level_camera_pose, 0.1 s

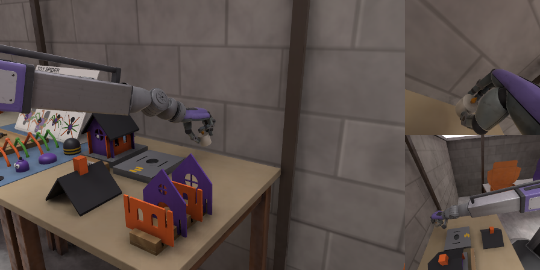R 1 329 1010, 33 91 24, 73 -41 54, 32, tips 16 23 122, 21 71 123, 4 68 122, -9 32 78, -18 32 70. Base. Camera 1192, 0 31 95, 100 1 0
R500582502533591524573459554032t500500500i500500500m500500500r500500500l500500500 B500500500

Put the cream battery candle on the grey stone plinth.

R495585506532592523573461555017t500509498i500497500m500495498l500501500
